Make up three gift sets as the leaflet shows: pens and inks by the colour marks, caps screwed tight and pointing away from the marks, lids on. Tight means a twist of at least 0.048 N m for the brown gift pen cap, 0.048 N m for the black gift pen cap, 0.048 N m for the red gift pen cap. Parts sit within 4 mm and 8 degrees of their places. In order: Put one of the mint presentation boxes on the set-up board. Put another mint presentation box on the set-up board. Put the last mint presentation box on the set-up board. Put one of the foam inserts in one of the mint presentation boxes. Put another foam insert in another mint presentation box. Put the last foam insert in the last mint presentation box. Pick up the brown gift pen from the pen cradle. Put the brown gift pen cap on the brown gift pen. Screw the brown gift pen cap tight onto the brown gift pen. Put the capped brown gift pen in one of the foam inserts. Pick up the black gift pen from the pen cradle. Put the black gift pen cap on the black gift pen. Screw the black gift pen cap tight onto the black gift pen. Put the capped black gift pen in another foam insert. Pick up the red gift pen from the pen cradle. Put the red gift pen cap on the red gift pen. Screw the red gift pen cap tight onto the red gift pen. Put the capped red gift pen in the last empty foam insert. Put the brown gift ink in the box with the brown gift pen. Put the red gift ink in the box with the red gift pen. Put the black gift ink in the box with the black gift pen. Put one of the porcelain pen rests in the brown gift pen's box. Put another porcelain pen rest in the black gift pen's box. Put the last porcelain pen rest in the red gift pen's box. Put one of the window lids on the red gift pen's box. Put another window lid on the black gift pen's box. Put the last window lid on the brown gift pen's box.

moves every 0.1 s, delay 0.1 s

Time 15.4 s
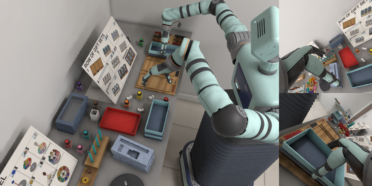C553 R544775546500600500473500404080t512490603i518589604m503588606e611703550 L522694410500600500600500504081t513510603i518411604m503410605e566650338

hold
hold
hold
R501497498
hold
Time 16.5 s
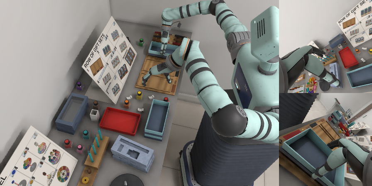C553 R543776546500600500473500404080t512490603i518589604m503588606e611705550 L521694410500600500600500504081t513510603i518411604m503410605e566650338

R500503500e498513499
R501504499e500512499
R501502499500500500500e500510499
R501501499t500509502i500494502m500496500e499508499
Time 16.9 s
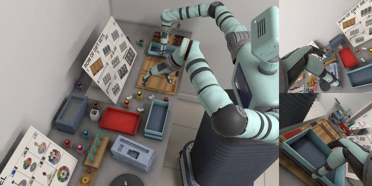C553 R543778546501600500473500404080t512490603i518589604m503588606e611709550 L521694410500600500600500504081t513510603i518411604m503410605e566650338

Rt500503501i500498501m500499500
Rt500499500i500501500m500501500
Rt500499499i500501499m500501500
Rt500499499i500501499m500502499
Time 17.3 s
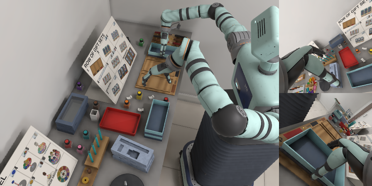C553 R543778546501600499473500404080t512488603i518592603m503589605e611710550 L522694410500600500600500504081t513510603i518411604m503410605e566650338

Rt500498499i500501499m500503499
Rt500496498i500507495m500507496
Rt499495496i500510493m500507496
Rt500495497i500511493
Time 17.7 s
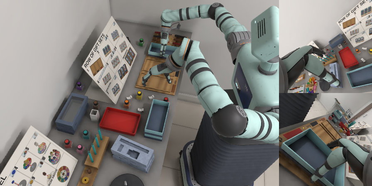C553 R543778546501600499473500404080t512485601i518593603m503592604e611710550 L522694410500600500600500504081t513510603i518411604m503410605e566650338

Rt501498499i500504496
Rt501500500i500498501
Rm500501500
Ri500497502
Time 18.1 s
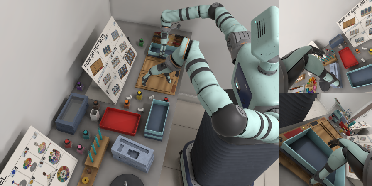C553 R543778546501600499473500404080t512481599i518601597m503597601e611710550 L521694410500600500600500504081t513510603i518411604m503410605e566650338

Ri500498501
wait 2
R501496499
R501492499e500502500
R502484498e503500501
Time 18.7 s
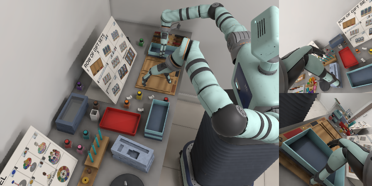C553 R543778546501600499473500404080t512481599i518597599m503598601e611710550 L521694410500600500600500504081t513510603i518411604m503410605e566650338

R502478495500501500500i500501499m500501499e507496501
R500476486500505500500e508495502
R498478474500509500500e512497502
R497485461500513500500e515501501
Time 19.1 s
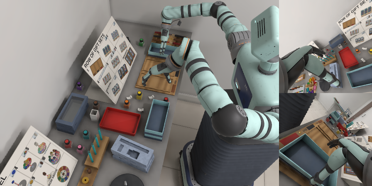C553 R542770544501600500470500405080t512481599i518598599m503598600e615707550 L521694410500600500600500504081t513510603i518411604m503410605e566650338

R496491452499517500500e512497501
R496495447499518501500e505490501
R495497445499519501500
R494496445500519500500
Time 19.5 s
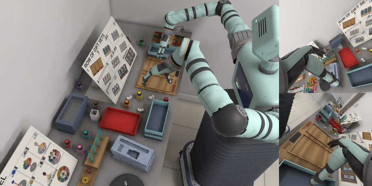C553 R540766521501600500446501416080t512481599i518598599m503599600e619702551 L522694410500600500600500504081t513510603i518411604m503410605e566650338

R494496444500519500500
R495496444499519501500
R496496445499518501500
R496496444499518501500
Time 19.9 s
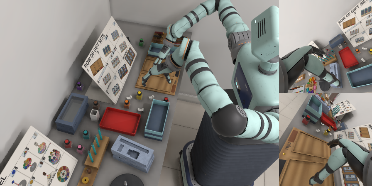C553 R537765500501600501426501433080t512481599i518598599m503599600e612696550 L521694410500600500600500504081t513510603i518411604m503410605e566650338

R494496444499519501500
R493495445500520501500
R493495444500520501500e453555471
R494495444500519501500e449549462
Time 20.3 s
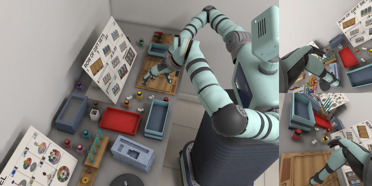C553 R534764476501600500410501457080t512481599i518598599m503599600e599715546 L522694410500600500600500504081t513510603i518411604m503410605e566650338

R495496444500519501500
R495496445500519500500
R495495445500519500500
R495495445500519501500e453509436
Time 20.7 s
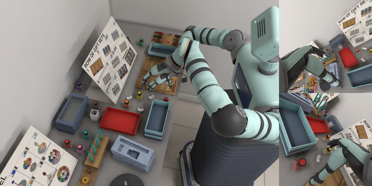C553 R531763452501600499401501484080t512481599i518598599m503599600e575733526 L521694410500600500600500504081t513510603i518411604m503410605e566650338

R495496446501519501500e458501434
R496496449501518500500e467496436
R496495453500516500500e472485444
R497496465500512501500e477476460
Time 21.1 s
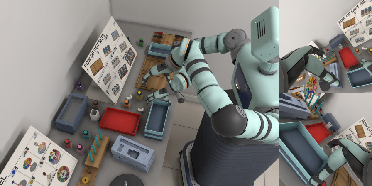C553 R528762425501600500401501516080t512481599i518598599m503599600e554732492 L521694409500600500600500504081t513510603i518411604m503410605e566650338

R499497479500508501500e485478476
R501497491499504500500e493488490
hold
R501498501
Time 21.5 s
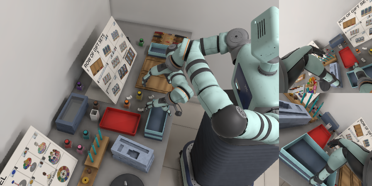C553 R527762417500600501403500526080t512481599i518598599m503599600e549726485 L522694409500600500600500504081t513510603i518411604m503410605e566650338

hold
hold
hold
hold
hold
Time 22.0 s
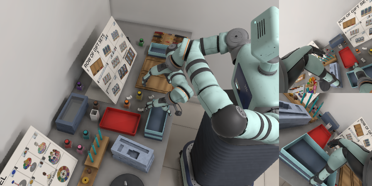C553 R527761417500600500403500526080t512481599i518598599m503599600e549726485 L522694409500600500600500504081t513510603i518411604m503410605e566650338

hold
R502503501
R502509501
R502514501
R502517501
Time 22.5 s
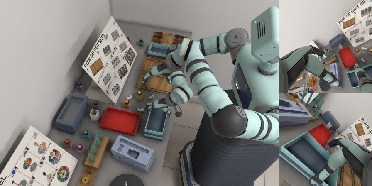C553 R527765418500600500403500526080t512481599i518598599m503599600e550728486 L522694409500600500600500504081t513510603i518411604m503410605e566650338

R501513500500500501500
R501508500
hold
hold
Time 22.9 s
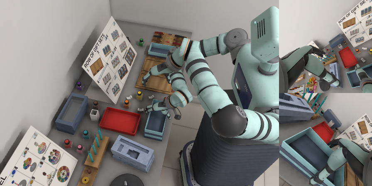C553 R527770418500600500403499526080t512481599i518598599m503599600e552732486 L522694409500600500600500504081t513510603i518411604m503410605e566650338

hold
Rt500506503i500496503m500494503
Rt500511505i500490506m500489505
Rt500511505i500489506m500488505
Rt500508503i500488504m500490502
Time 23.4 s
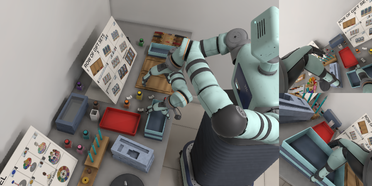C553 R527770418499600500403499526080t512487602i518593602m503592604e552732486 L522694409500600500600500504081t513510603i518411604m503410605e566650338

Rt501500500i500497501m500502500
Rt501506501i500496501m500502499
Rt501508502
Rt500510503i500494502m500498501
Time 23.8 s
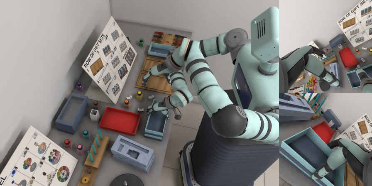C553 R527770418499600500403499526080t513489603i518590604m503590604e552732486 L522694409500600500600500504081t513510603i518411604m503410605e566650338

Rt500512504i500490504m500494502
R501499500t500513504i500489504
Rt500516504i500487504m500494501
R501498501t500516503m500495500
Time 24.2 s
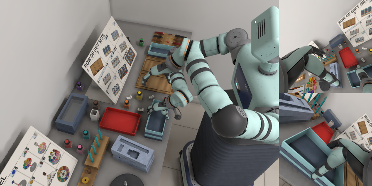C553 R527770418499600500403499526080t512490603i518590604m503588605e552732486 L522694409500600500600500504081t513510603i518411604m503410605e566650338

R501496502500499499500m500496500
R502491508500496499500
R503485518500492500500t500512504i499492502m500499500
R503484530500487500500
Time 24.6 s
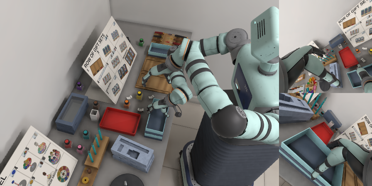C553 R527766421500600500402500520078t513494604i518584606m503586605e553730492 L521694409500600500600500504081t513510603i518411604m503410605e566650338

R504486540500482500500t500505502m500499500
R504488546500479500500t500503501i500499500m500498500
R504491548500478500500t500495499i501507498
R504494548500478500500t500496499m500499500
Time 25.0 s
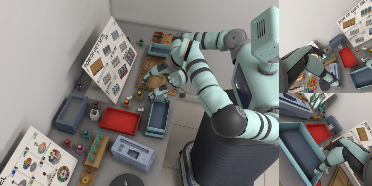C553 R529762441500600499401500489067t513500606i517577607m503584605e563727517 L521694410500600500600500504081t513510603i518411604m503410605e566650338

R505497547500479500500t500501500i500505499m500498500
R505498547500479500500t500497499i500506498m500499500
R505500547501478500500t500499500
R503500531500485500500t500504500i500501500m500498500
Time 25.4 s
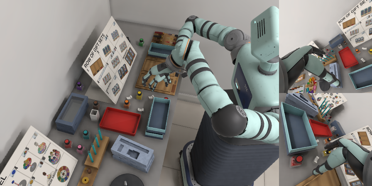C553 R531761459500600500408500461072t513498605i517582606m503583605e579720535 L522694410500600500600500504081t513510603i518411604m503410605e566650338

R501499511t500498499i500502499m500501500
R500499500500499499500t500502500m500499500
Rt500495499m500501500
hold
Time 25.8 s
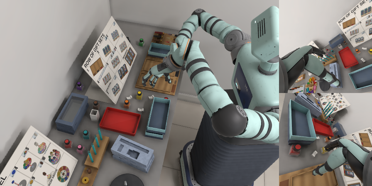C553 R531762465501600500412500453072t513498605i517583606m503583605e587714542 L521694410500600500600500504081t513510603i518411604m503410605e566650338

hold
R501498494500503500500t500496499i500502500m500504500
R501498485500506500500t500492498i500508498m500509499
R501499473500511500500t500487494i500512494m500514495
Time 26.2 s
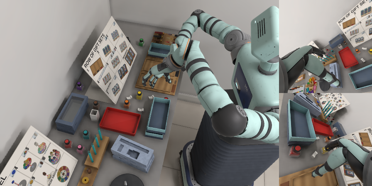C553 R531762463501600500410501456079t512494604i518586605m503585605e586714541 L522694410500600500600500504081t513510603i518411604m503410605e566650338

R500499464500516500500t500488494i500511494m500512495
R499498458501519501500i500508495
R500498454501521501500i500505496
R501498453500521501500t502498499i500504497
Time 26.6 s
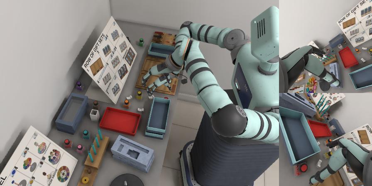C553 R530762448501600500402501480080t513481599i517595602m503598600e572724528 L521694410500600500600500504081t513510603i518411604m503410605e566650338

R500498454500521501500i501503497
R500498457501520500500i501503497
R501497461501517500500t499500500i500503497
R501498471500513501500i500503497
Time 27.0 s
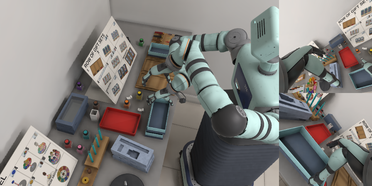C553 R529762426501600501401501513080t514480598i518595602m503599600e553727497 L521694409500600500600500504081t513510603i518411604m503410605e566650338

R501498483500509501500i500503497
R501498492i500503497
Ri500503497
Ri500503497
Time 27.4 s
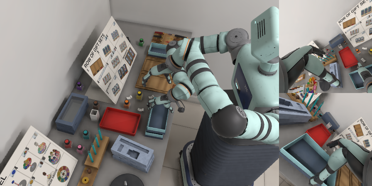C553 R529762421500600501402500521080t513481598i517595602m503599600e550725490 L522694409500600500600500504081t513510603i518411604m503410605e566650338

hold
R502499500i501503497
R502503500499500500500i501503497
R502509501i500503497
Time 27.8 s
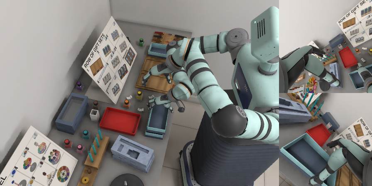C553 R529762421500600500402500521080t513481598i518595602m503599600e550725490 L522694409500600500600500504081t513510603i518411604m503410605e566650338

R502514501i500503497
R501516500i500503497
R501513500i500503497
R501507500i500503497
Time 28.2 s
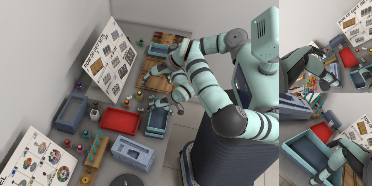C553 R529769421500600500402500521080t513481598i517595602m503599600e552730491 L522694409500600500600500504081t513510603i518411604m503410605e566650338

R501502500i500503497
Ri501503497
Ri501503497
Rt500502502i500496502m500497502
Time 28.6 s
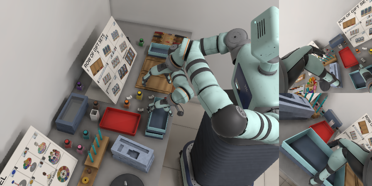C553 R529770421500600500402500521080t513481598i518596601m503599600e553732491 L522694409500600500600500504081t513510603i518411604m503410605e566650338

Rt500508505i500489504m500491505
Rt500511506m500488505
Ri500498501m500488503
Rt500506502i500501500m500501499
Rt500509503i500496501m500503499
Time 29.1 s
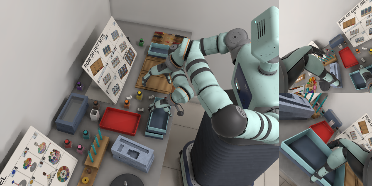C553 R529770421500600500402500521080t513485602i518589604m503587605e553731491 L522694409500600500600500504081t513510603i518411604m503410605e566650338

R501500500t500512503i500490503m500502499
Rt500512503i500489503m500499500
Rt501512503m500498501
hold
Ri499490503
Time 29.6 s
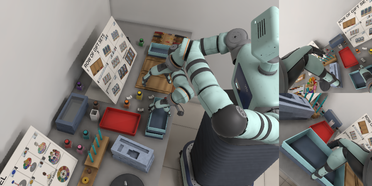C553 R529770421500600500402500521080t513490603i518589604m503589605e553732491 L522694409500600500600500504081t513510603i518411604m503410605e566650338

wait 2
R501496501
R501492504500498500500t501510503i500491503
R502484512500494500500i500490503
R502476521500490500500
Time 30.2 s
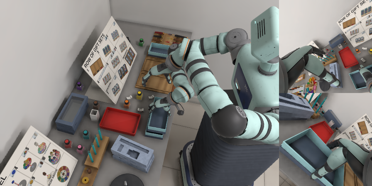C553 R529768423500600500402500518080t513489603i518589604m503588605e553730495 L521694409500600500600500504081t513510603i518411604m503410605e566650338

R503474532500486500500e512491541
R504475541500482500500
R503480546500479500500
R503486547501479500500
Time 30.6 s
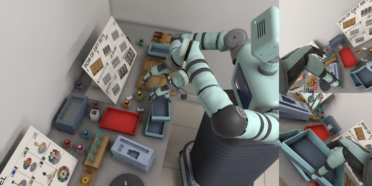C553 R530758435500600499400500499080t513488603i518589604m503588605e558726510 L522694409500600500600500504081t513510603i518411604m503410605e566650338

R503490548501479500500
R503493547500478500500
R503496547500478500500
R504499547500478500500
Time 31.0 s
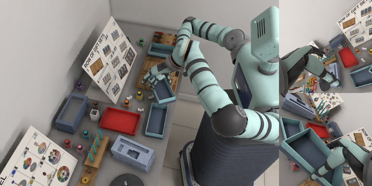C553 R531754457500600500406500466080t513488603i518589604m503588605e578718535 L521694410500600500600500504081t513510603i518411604m503410605e566650338

R504502547500478499500
R503505547500478500500e540468518
R502508547500478500500e533474512
R502510547500479500500e523482506
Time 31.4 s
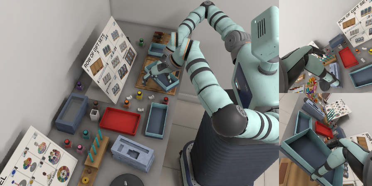C553 R533756478500600500423500436080t513488603i518589604m503588605e599703548 L522694410500600500600500504081t513510603i518411604m503410605e566650338

R503513547500479501500
R503517546501478501500
R503520543501479500500
R504522538501481500500
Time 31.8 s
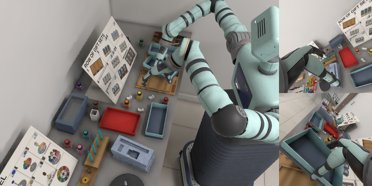C553 R534762499499600499447499415080t513488603i518589604m503588605e608699550 L522694410500600500600500504081t513510603i518411604m503410605e566650338

R504523531501484500500t501510503i499489503
R504522524501488499500
R503516516501491499500
R502510509501494500500
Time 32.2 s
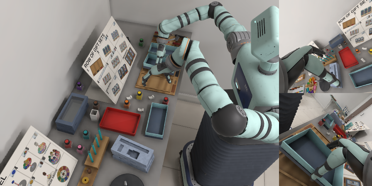C553 R535772514500600499468499405080t513488603i518588605m503588605e609709550 L521694410500600500600500504081t513510603i518411604m503410605e566650338

hold
hold
R501498499
hold
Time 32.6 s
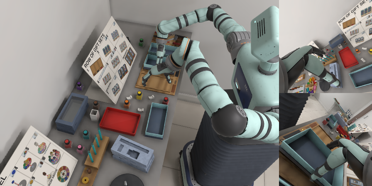C553 R535775516500600500473499404080t513487602i518588605m503588605e608712549 L522694410500600500600500504081t513510603i518411604m503410605e566650338

hold
R501499499500499500500
R500499499500499501500
R499501498500499502500
R500503498500498502500
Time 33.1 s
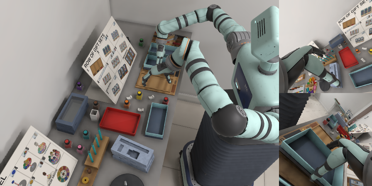C553 R535776516499600500474499403080t513487602i518588605m503588605e608712549 L521694410500600500600500504081t513510603i518411604m503410605e566650338

R500503498
R501503499t499509503i499493502
R501503499499500500500t499503501i500498501
R501502500t499500500i500501500m500501500
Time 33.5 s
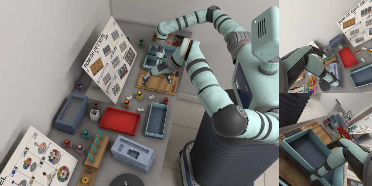C553 R534777516498600500476499403080t514486602i517587605m503588605e607714549 L522694409500600500600500504081t513510603i518411604m503410605e566650338

Rt500499500i500502500m500502500
Rt500499499i500502499m500503499
Rt500498499i500501499m500503499
Rt500496497i500506496m500507496
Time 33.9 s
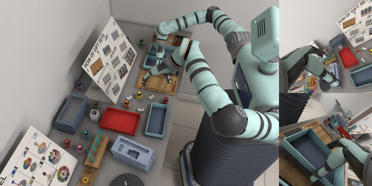C553 R534778516498600499476499403080t513483600i518590604m503590605e607714549 L521694410500600500600500504081t513510603i518411604m503410605e566650338

Rt498495496i500511493m500507496
Ri500513492
Rt499498497i500506495
Rt501501501i500501499
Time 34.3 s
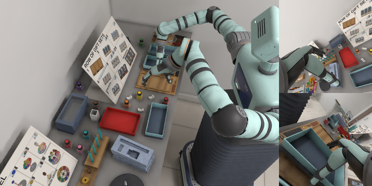C553 R534778516498600499476498403080t512478597i517599600m503597601e608714549 L521694410500600500600500504081t513510603i518411604m503410605e566650338

Rt503503502i500497500
Rt501503502
hold
hold
